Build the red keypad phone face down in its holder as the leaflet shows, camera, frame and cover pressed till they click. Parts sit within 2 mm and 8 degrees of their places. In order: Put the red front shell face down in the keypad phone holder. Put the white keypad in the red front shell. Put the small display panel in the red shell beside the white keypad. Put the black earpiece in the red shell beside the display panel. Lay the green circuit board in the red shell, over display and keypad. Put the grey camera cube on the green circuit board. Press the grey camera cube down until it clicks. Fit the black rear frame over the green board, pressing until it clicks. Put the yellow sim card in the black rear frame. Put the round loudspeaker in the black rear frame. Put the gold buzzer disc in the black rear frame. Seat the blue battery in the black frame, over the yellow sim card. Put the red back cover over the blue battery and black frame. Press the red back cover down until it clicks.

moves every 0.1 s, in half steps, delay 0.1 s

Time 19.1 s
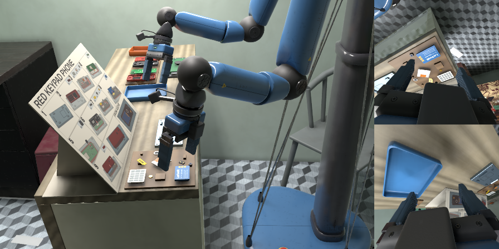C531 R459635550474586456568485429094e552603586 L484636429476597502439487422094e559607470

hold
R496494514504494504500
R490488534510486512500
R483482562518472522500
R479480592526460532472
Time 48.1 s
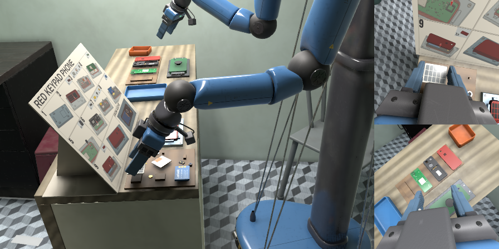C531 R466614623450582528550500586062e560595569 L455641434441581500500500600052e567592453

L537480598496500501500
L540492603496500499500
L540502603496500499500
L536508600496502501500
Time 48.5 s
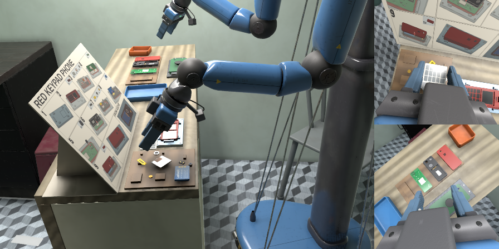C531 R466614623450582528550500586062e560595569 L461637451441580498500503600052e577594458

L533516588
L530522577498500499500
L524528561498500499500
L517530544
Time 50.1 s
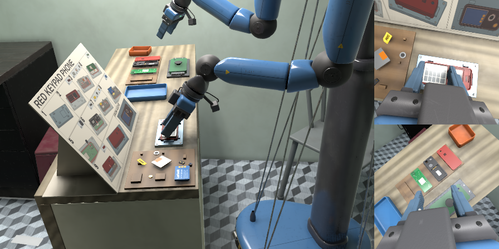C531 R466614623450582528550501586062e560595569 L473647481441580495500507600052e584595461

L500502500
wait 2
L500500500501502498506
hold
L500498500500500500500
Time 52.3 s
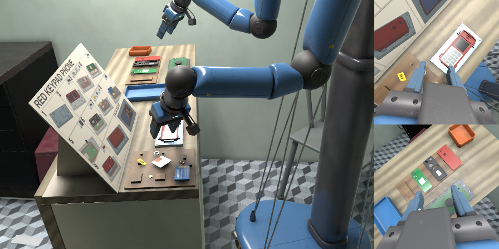C531 R466614623450582528550501586062e560595569 L472639467470584544586504551048e568592455

L505500468495578496500
L503502466495578496500
L504504464494576498500
L505504462494572500500
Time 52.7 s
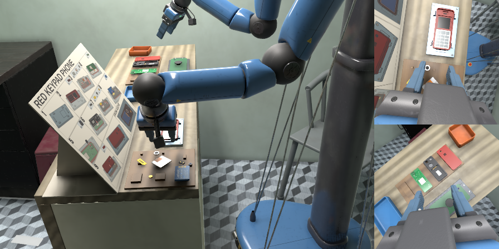C531 R466614623450582528550501586062e560595569 L473639460501586550600502494048e550585449

L504506464494568500500
L503508468494558500500
L502512471496546501500
L502512478498534501500
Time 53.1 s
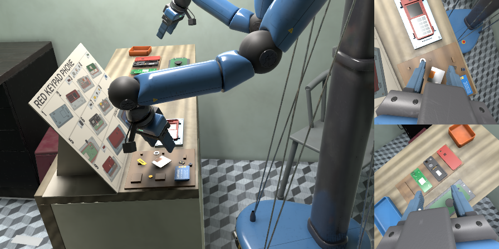C531 R466614623450582528550501586062e560595569 L474641451527588539582500443048e536576446

L500510485498524501500
L500508492498512501500
hold
L500500500
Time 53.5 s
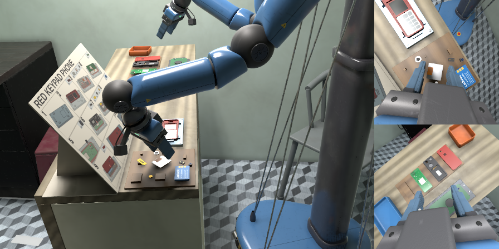C531 R466614623450582528550501586062e560595569 L474643448531589533573500431048e531572446

L500498500500500500500
hold
L500500500
L499506502
L499514502
L502520501
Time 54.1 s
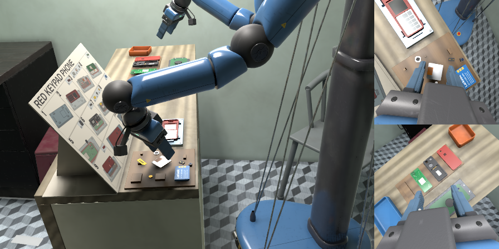C531 R466614623450582528550501586062e560595569 L474644449531589533573500431048e531572446

L502520501
L500516500
L498510499499500502497
L500506500499500502496
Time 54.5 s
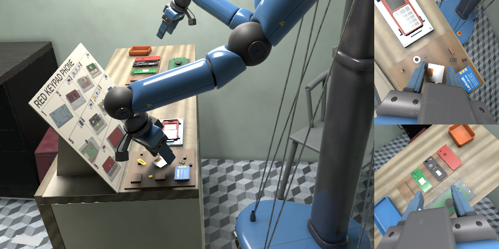C531 R466614623450582528550501586062e560595569 L474648449532589533573500431048e529571445

hold
hold
L500498500500500500497
hold
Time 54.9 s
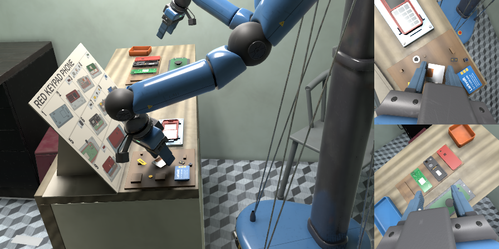C531 R466614623450582528550501586062e560595569 L474649449531589533573500431044e530571445

L500500500500500500497
hold
L500498500500500500497
hold
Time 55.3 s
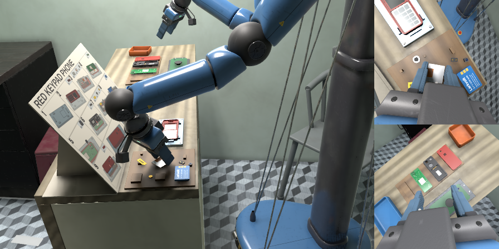C531 R466614623450582528550501586062e560595569 L474649449531589533573500431038e530571445

hold
L500494500
L500484500
L502468509500492500500
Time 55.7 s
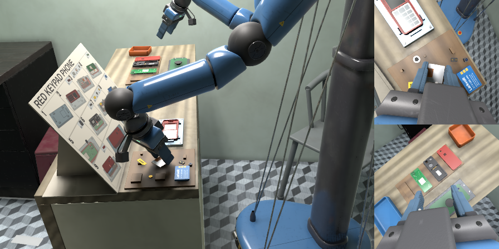C531 R466614623450582528550501586062e560595569 L474648449531589533573500431037e530571445

L502456521501482498500
L501460540501462498500
L501470556500438500500
L501482563500426500500
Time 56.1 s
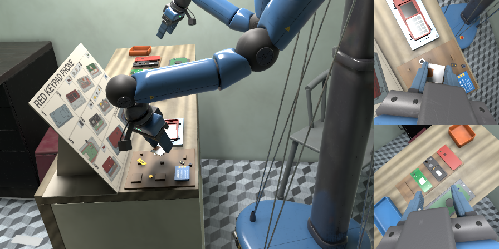C531 R466614623450582528550500586062e560595569 L473640453526589537582500443037e536576447

L500490560500422500500
L497496555502422501500
L496498551502422501500
L497500549502422499500
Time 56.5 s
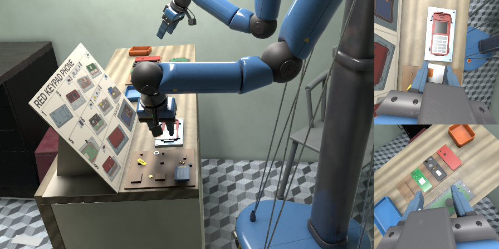C531 R466614623450582528550501586062e560595569 L473638465504590544599500490037e551586452

L497502549502422499500
L498502545500422500500
L498504543500422500500
L498506545502422501500
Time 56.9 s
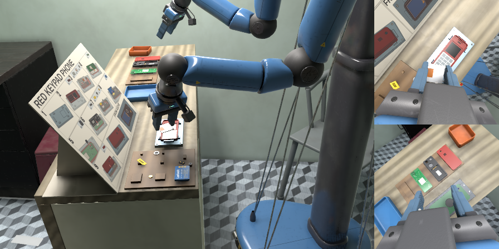C531 R466614623450582528550500586062e560595569 L472638476476589538585500553037e566592458

L500510544500424500500
L501514542500428500500
L501518540502432501500
L503522534502442501500
